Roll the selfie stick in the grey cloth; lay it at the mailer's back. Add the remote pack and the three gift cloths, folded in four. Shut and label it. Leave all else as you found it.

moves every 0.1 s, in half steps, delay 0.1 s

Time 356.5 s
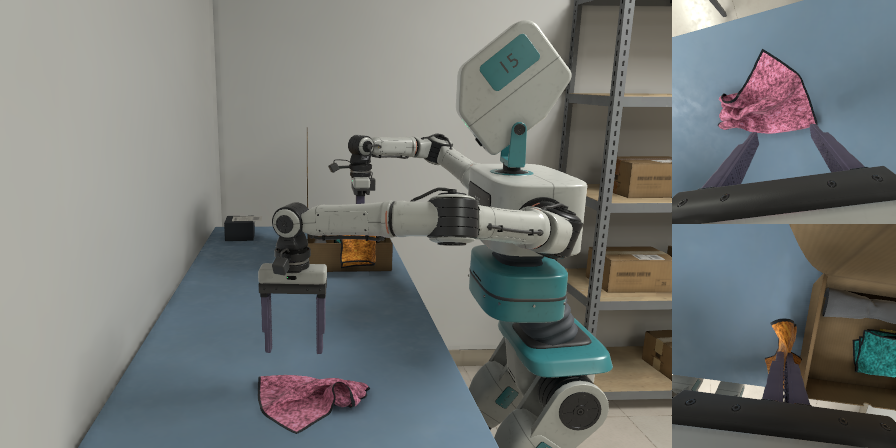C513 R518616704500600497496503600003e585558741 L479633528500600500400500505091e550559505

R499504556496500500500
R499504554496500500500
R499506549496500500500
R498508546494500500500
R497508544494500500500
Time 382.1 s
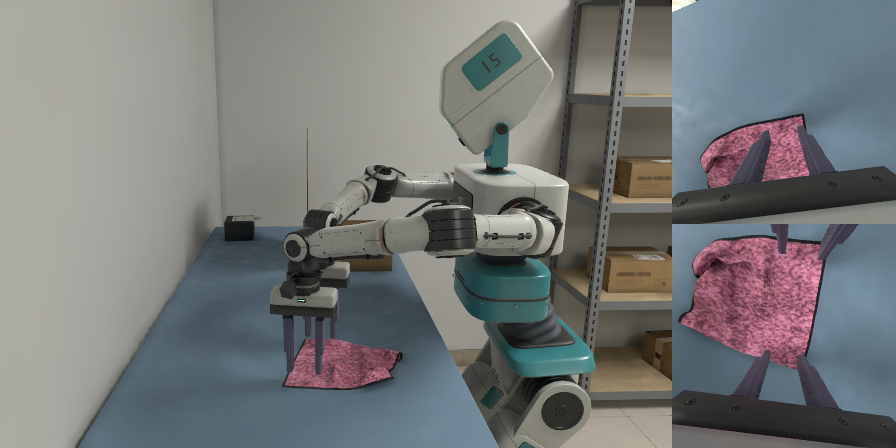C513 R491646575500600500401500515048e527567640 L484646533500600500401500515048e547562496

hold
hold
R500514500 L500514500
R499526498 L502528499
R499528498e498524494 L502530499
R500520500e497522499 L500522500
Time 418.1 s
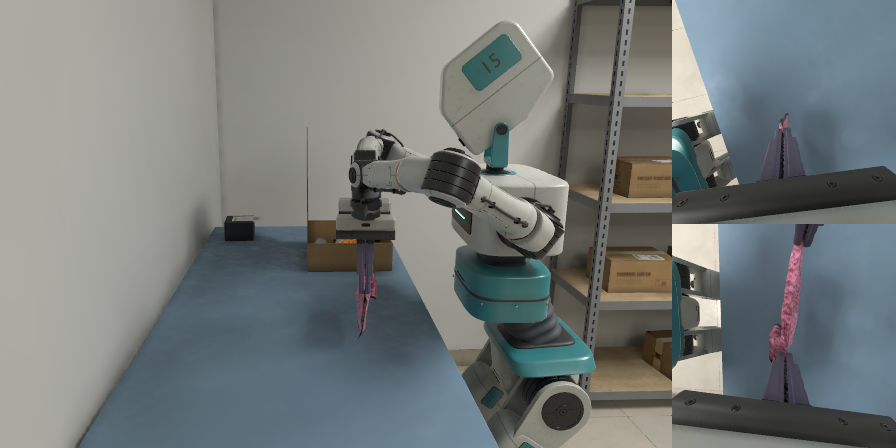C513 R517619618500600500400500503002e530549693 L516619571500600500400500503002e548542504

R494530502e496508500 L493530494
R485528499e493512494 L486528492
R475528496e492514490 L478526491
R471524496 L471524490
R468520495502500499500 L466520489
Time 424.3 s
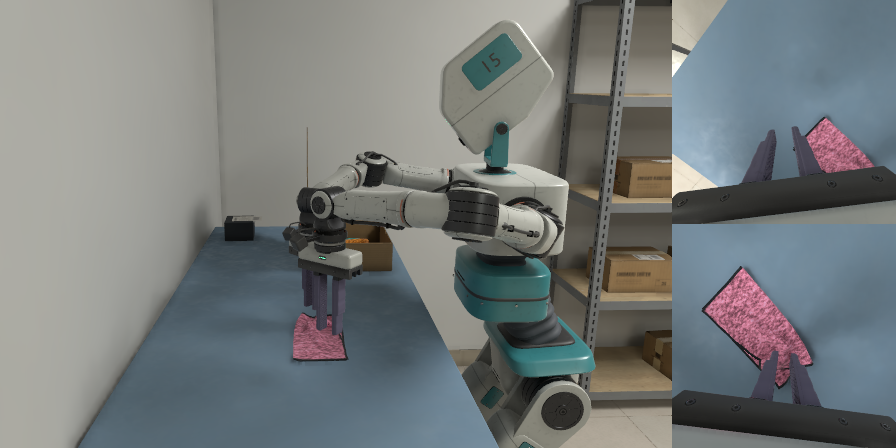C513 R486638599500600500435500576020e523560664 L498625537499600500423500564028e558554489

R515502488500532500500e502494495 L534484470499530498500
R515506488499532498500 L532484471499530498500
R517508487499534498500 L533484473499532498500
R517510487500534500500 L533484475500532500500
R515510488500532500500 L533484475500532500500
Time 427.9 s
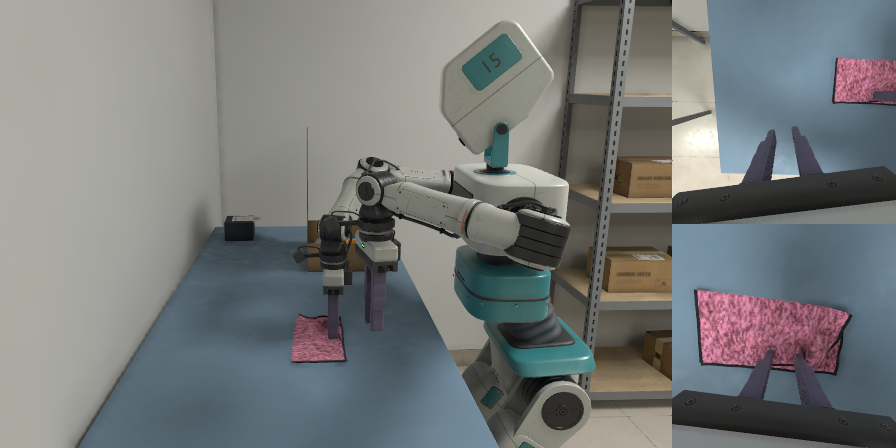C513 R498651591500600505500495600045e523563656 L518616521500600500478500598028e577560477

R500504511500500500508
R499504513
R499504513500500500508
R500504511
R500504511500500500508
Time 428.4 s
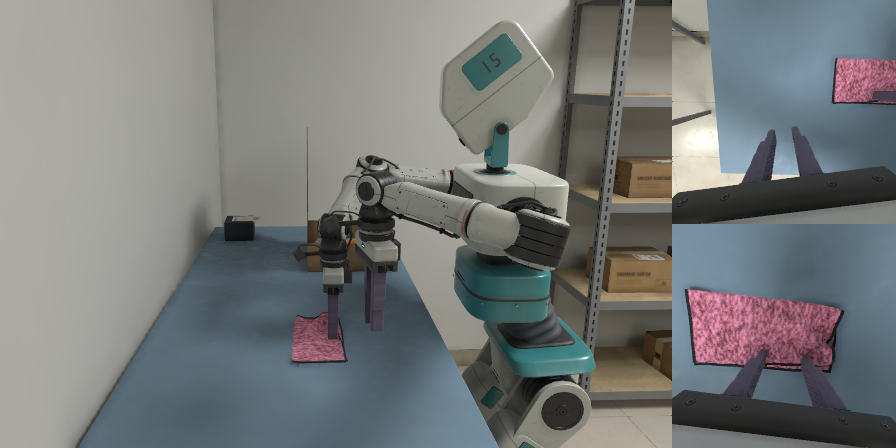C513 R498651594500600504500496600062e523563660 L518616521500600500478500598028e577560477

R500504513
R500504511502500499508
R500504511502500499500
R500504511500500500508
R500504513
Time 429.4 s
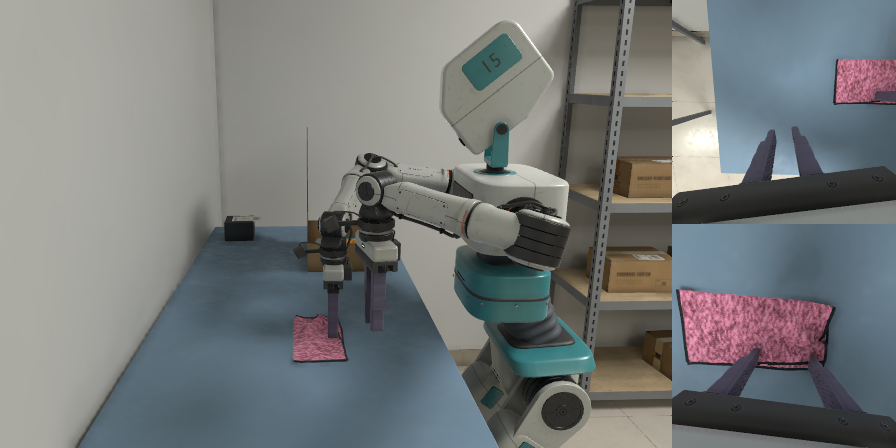C513 R498652599500600502500498600086e522562665 L518616521500600500478500598028e577560477

hold
hold
R499496503500500500500
R499488503500500500497
R499480498497498499500
R497474492497498499492
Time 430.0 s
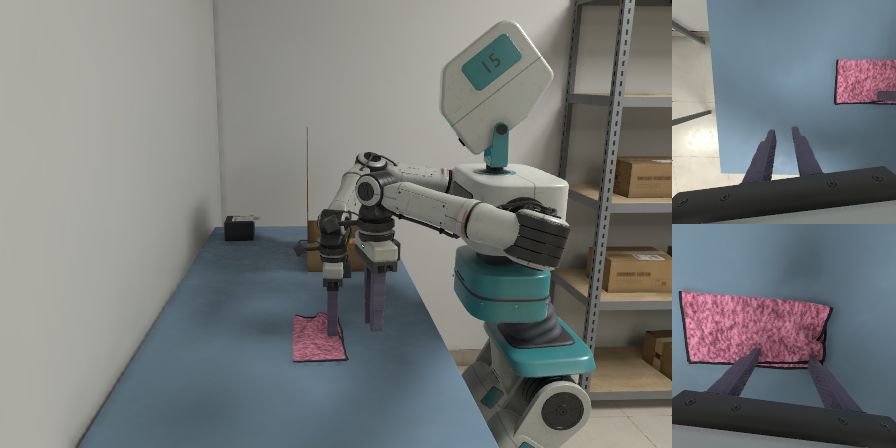C513 R498649599500600501499499600086e523561666 L518616521500600500478500598028e577560477

R484476480498498501500
R472482464500496500485
R468492452500494500500
R468502452500494500495
R474512463500496500500
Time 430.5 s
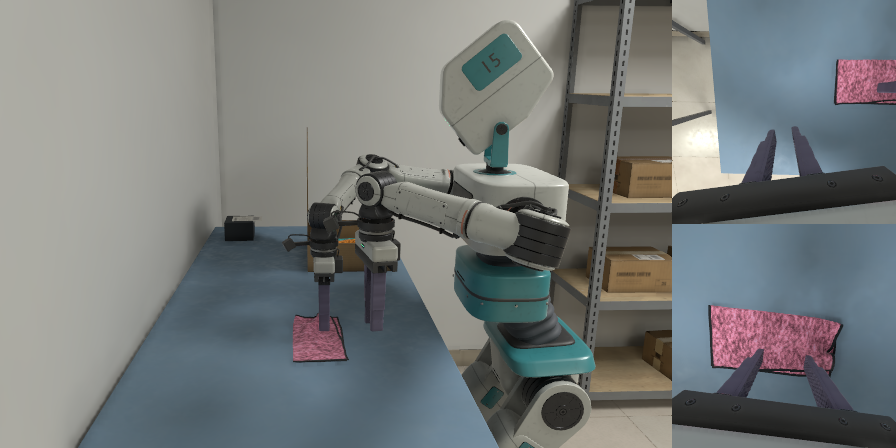C513 R491645589501600500495500600066e523564655 L518616521500600500478500598028e577560477

R481520473501496502500
R491524486
R496522495
R497518499
R500514500
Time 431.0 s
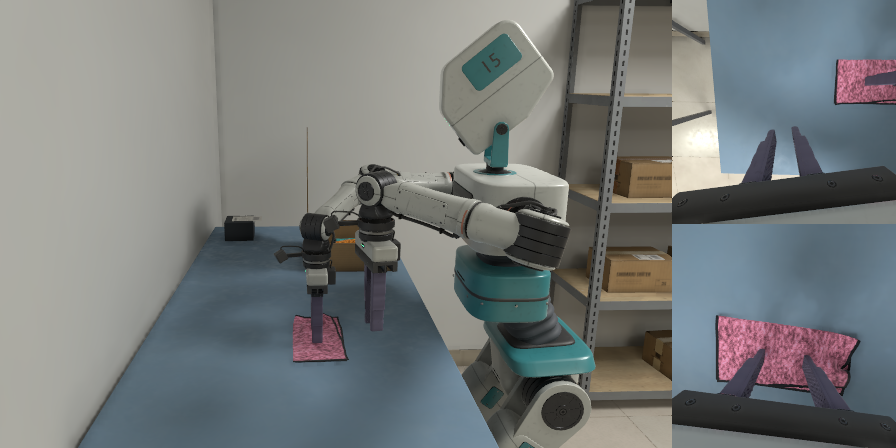C513 R488651585500600501493499600066e524568649 L518616521500600500478500598028e577560477

R500508500
R500504500
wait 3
R500504500500500500490
R500504500500500500490
R501504502500500500490
hold
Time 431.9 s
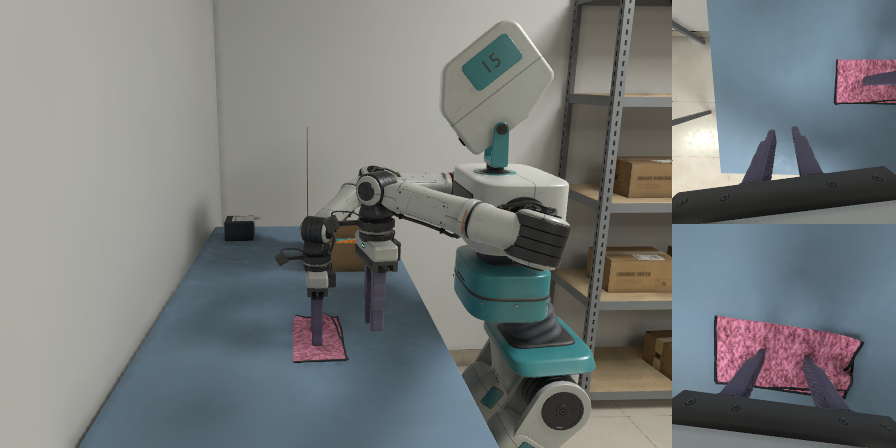C513 R488652585500600500493500600060e524569650 L518616521500600500478500598028e577560477

R500504500500500500490
R500504500500500500504
R500504500500500500496
hold
R500504500500500500503
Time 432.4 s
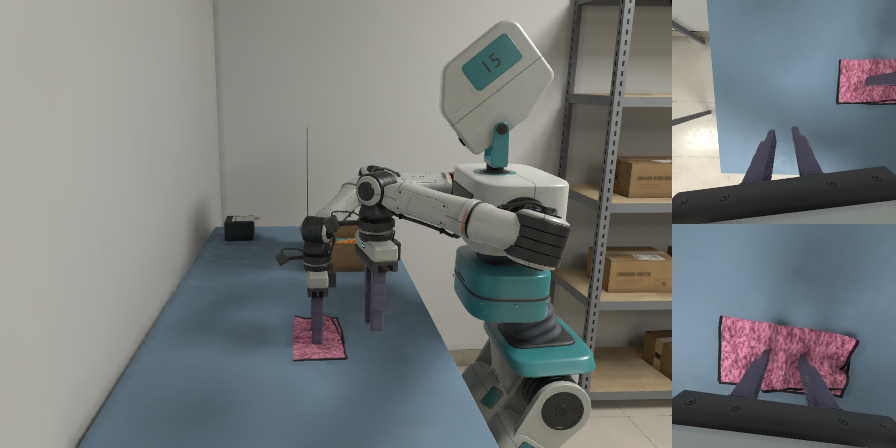C513 R488652585500600500493500600053e524569650 L518616521500600500478500598028e577560477

hold
R500504500502500499493
hold
hold
hold
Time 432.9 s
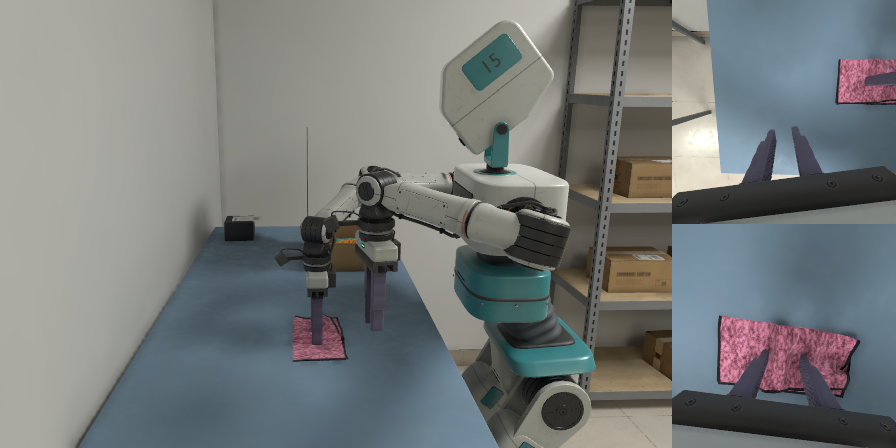C513 R488652585500600500493500600053e524569649 L518616521500600500478500598028e577560477

hold
hold
R499504503500500500494
hold
hold
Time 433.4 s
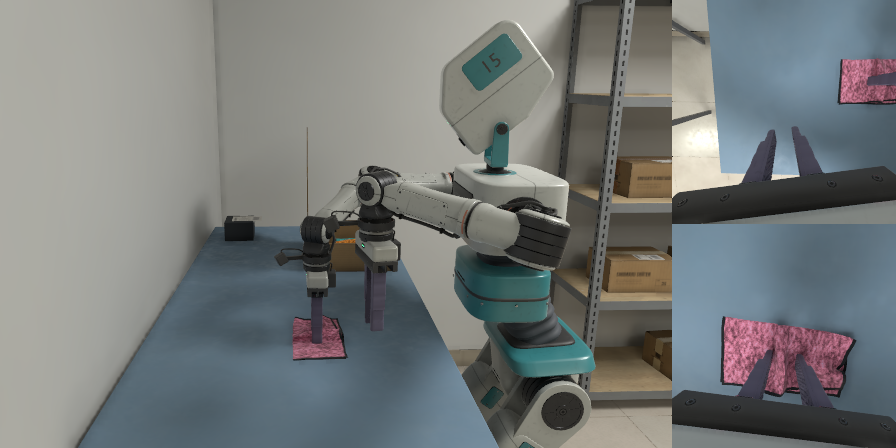C513 R488652585500600500493500600040e524569649 L518616521500600500478500598028e577560477

hold
R501504502500500500494
hold
hold
hold
R500504500502500499494
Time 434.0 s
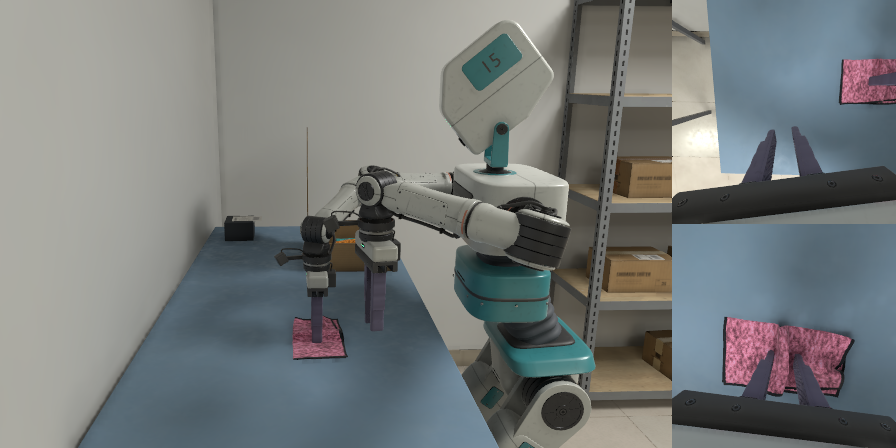C513 R488652585500600500493500600034e524569650 L518616521500600500478500598028e577560477

hold
hold
hold
R501502502500500500494
hold
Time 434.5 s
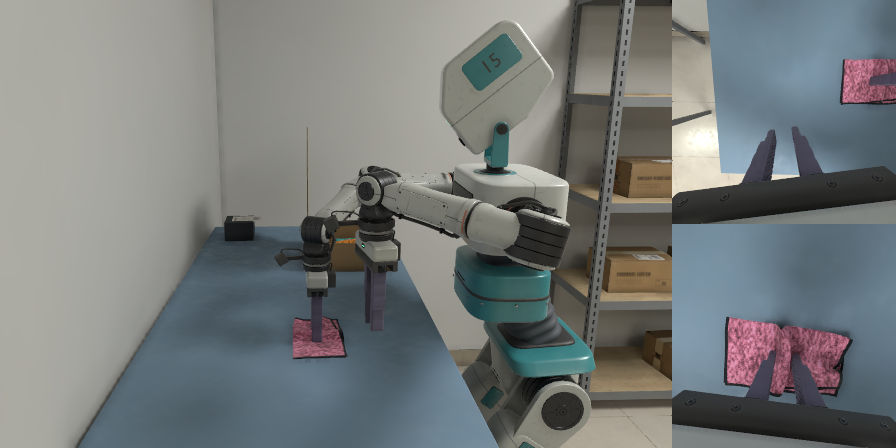C513 R488652585500600500493500600022e524569649 L518616521500600500478500598028e577560477

hold
hold
R501504502500500500493
hold
hold
hold
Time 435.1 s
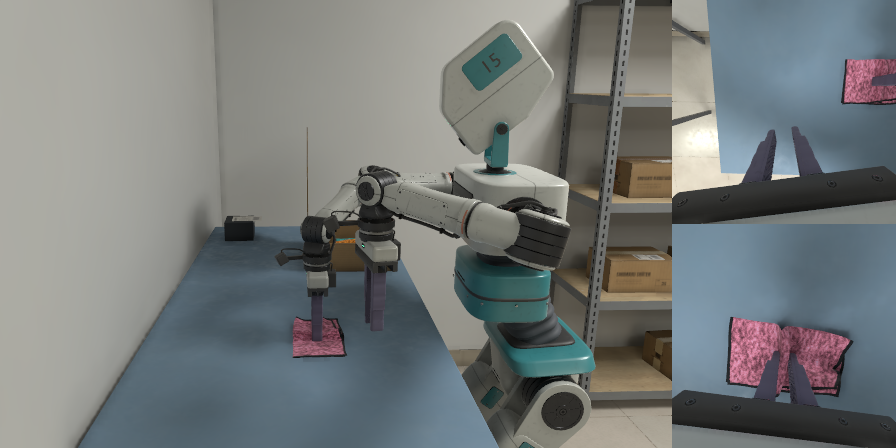C513 R488652585500600500493500600016e524569650 L518616521500600500478500598028e577560477

R498502501500502500494
hold
hold
hold
R501502502502500499494
hold
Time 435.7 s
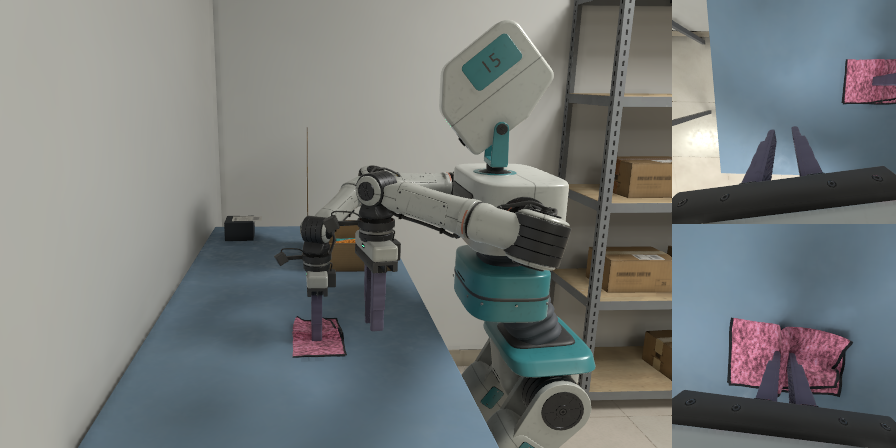C513 R488652585500600500494500600011e524569649 L518616521500600500478500598028e577560477

hold
hold
R500502500500500500494
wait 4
R500500500
hold
hold
R500498500500498500510
R501496502500498500509
R500498504
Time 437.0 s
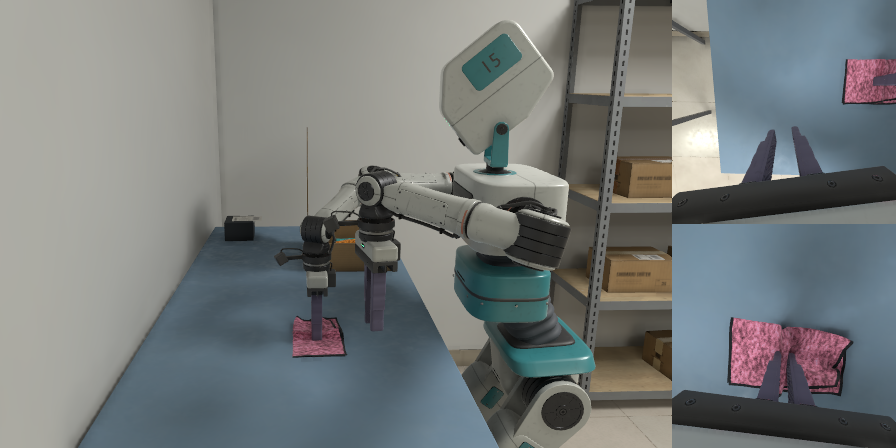C513 R488651585500600500493500600010e524568649 L518616521500600500478500598028e577560477

R498500507500502500515
R499500509
R498500507
hold
R501504502
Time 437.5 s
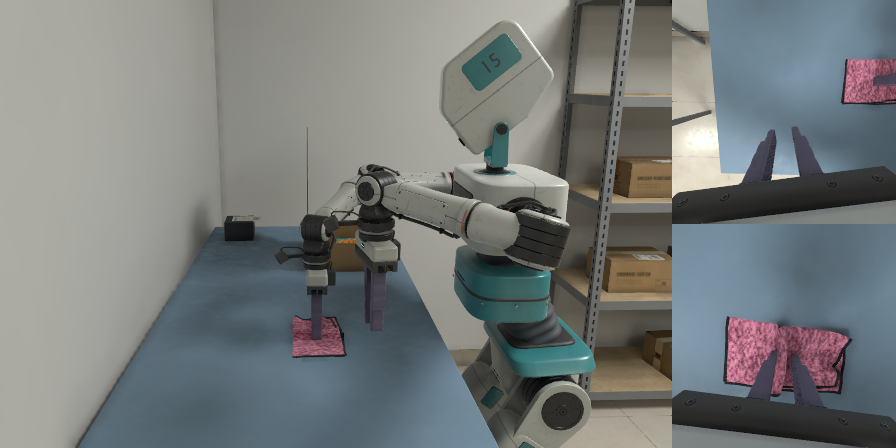C513 R488651587500600500494500600025e524568651 L518616521500600500478500598028e577560477

R501506502
R500506500
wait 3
R500504500500500500490
R500504500500500500490
R500504500500500500490
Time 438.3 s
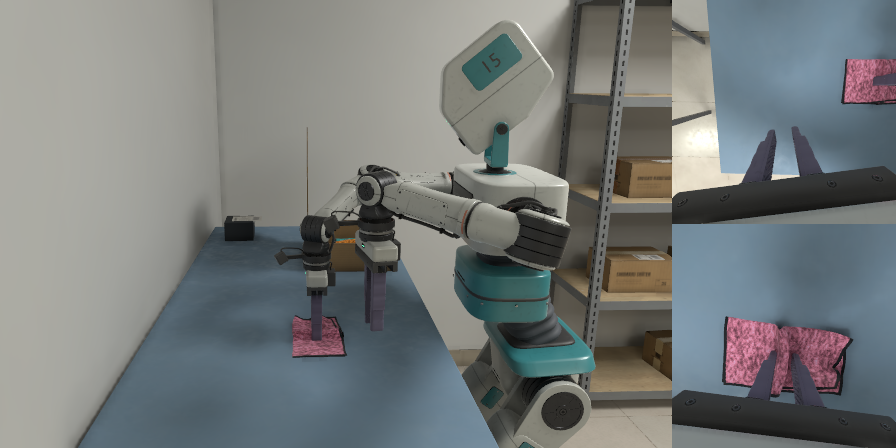C513 R488652587500600500494500600025e524568651 L518616521500600500478500598028e577560477

R500504500500498500493
R500504500500498500504
R500504500500500500500
R500504500500500500497
hold
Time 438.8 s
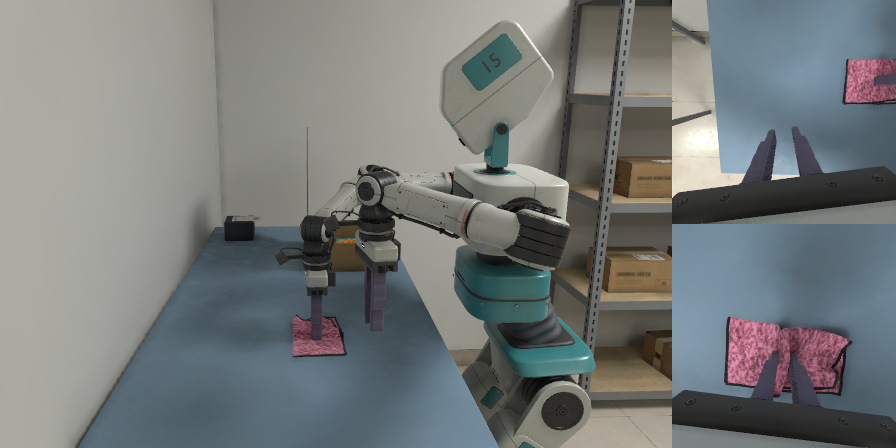C513 R488652587500600500493500600020e524568651 L518616521500600500478500598028e577560477

hold
hold
R501504502500500500493
R501504502500500500493
R500504500500500500505
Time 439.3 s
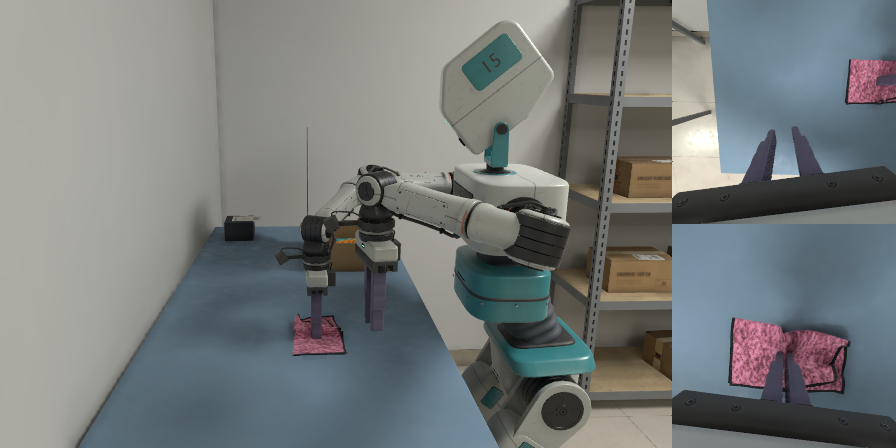C513 R488652587500600500493500600004e524568652 L518616521500600500478500598028e577560477

R500504500502500499495
hold
hold
hold
hold
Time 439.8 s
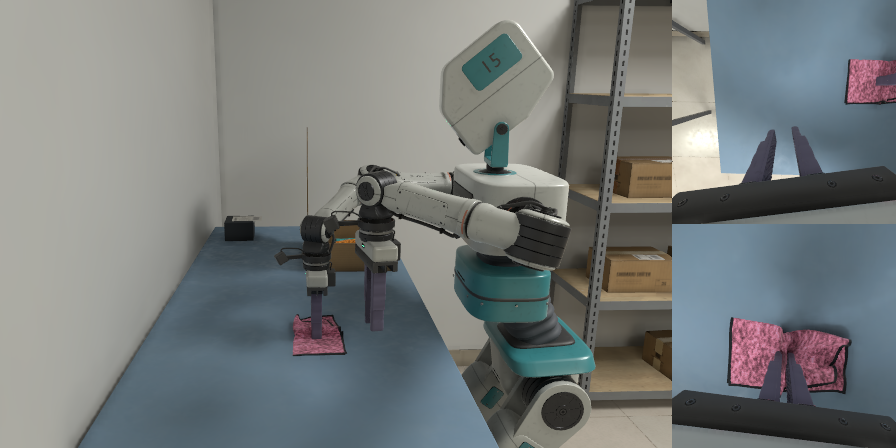C513 R488652587500600500493500600003e524568651 L518616521500600500478500598028e577560477

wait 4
R501500502
hold
R500500500
hold
hold
R500496500
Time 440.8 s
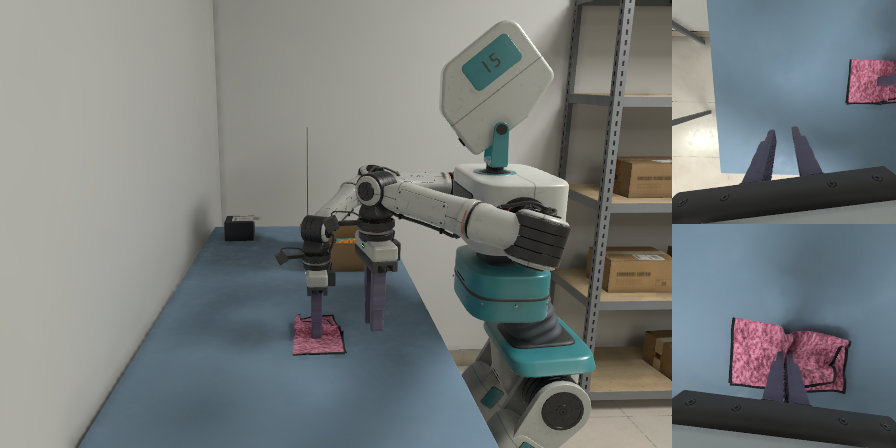C513 R488652587500600501493499600003e524568651 L518616521500600500478500598028e577560477

R500490500
R500480500
R502474499
R500472500
R500470500
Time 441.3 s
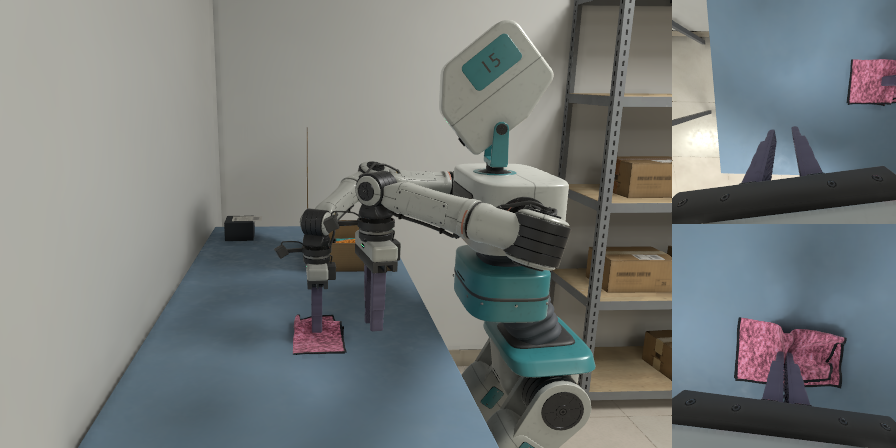C513 R488646587500600501493499600003e524565652 L518616521500600500478500598028e577560477

R500466500
R500464500
R500460500
R500458500
R500454500
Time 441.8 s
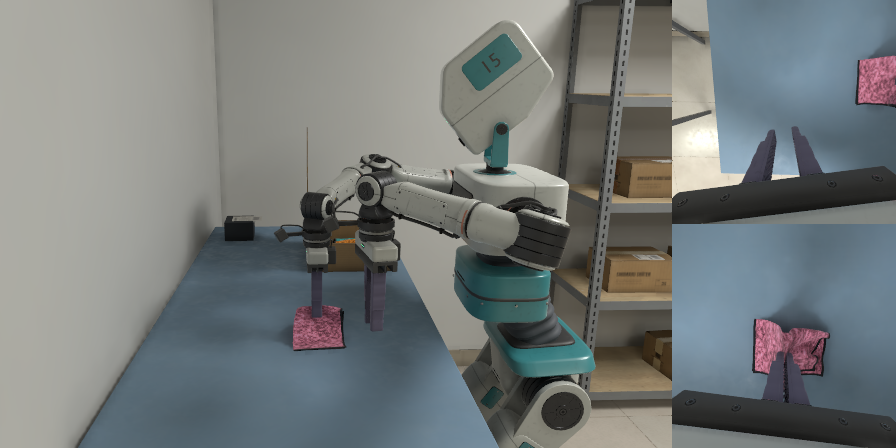C513 R488636587500600501493499600003e525560652 L518616521500600500478500598028e577560477

R500450500
R500446500
R500448500
R500456500
R500468500
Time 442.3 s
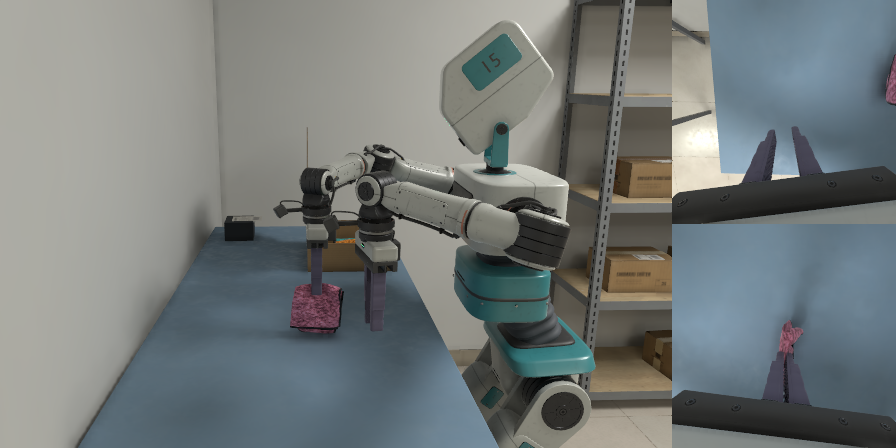C513 R488622587500600500493500600003e526554652 L518616521500600500478500598028e577560477

R500482500
hold
hold
hold
hold
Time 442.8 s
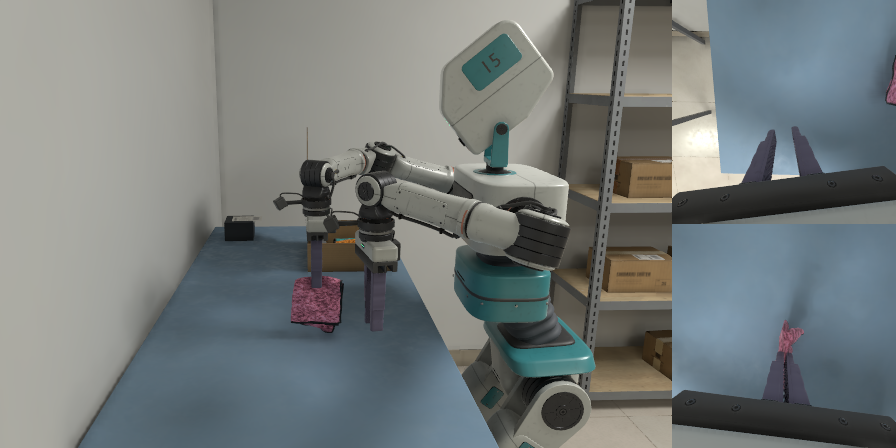C513 R488620587500600501493499600003e527553651 L518616521500600500478500598028e577560477

hold
hold
hold
hold
hold
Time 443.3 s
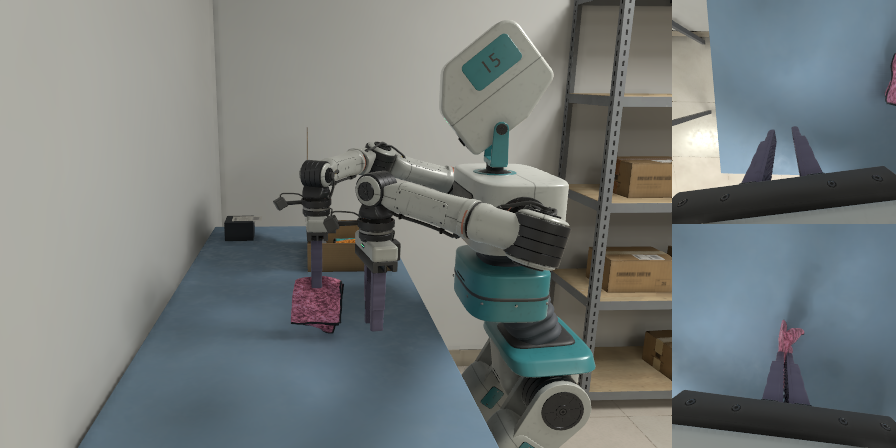C513 R488620587500600501493499600003e527553651 L518616521500600500478500598028e577560477

hold
hold
hold
hold
hold
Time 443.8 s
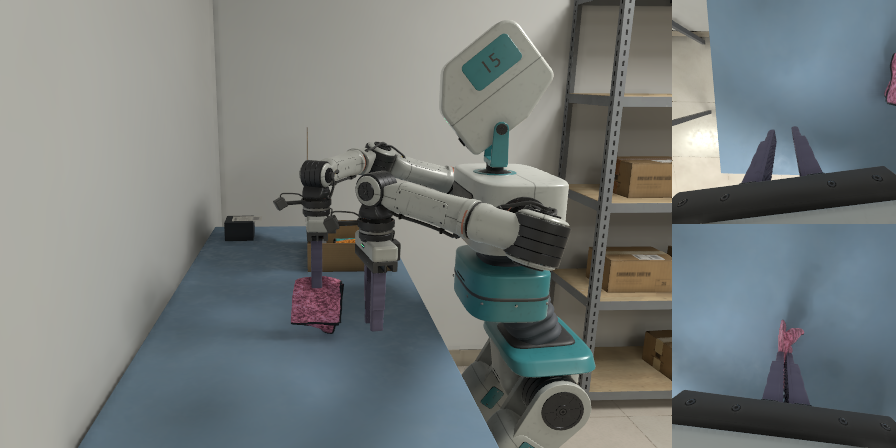C513 R488620587500600501493499600003e527553651 L518616521500600500478500598028e577560477

hold
hold
hold
hold
hold
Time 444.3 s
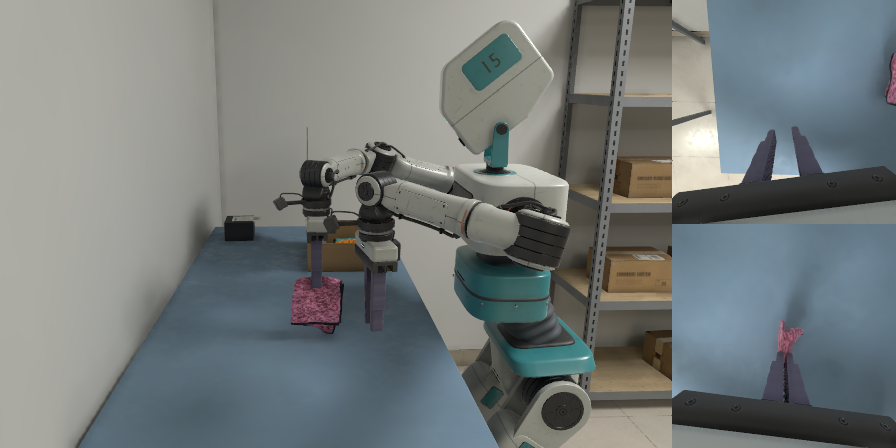C513 R488620587500600501493499600003e527553651 L518616521500600500478500598028e577560477

hold
hold
R502498512
R508494527e500480534
R511490543e498478552
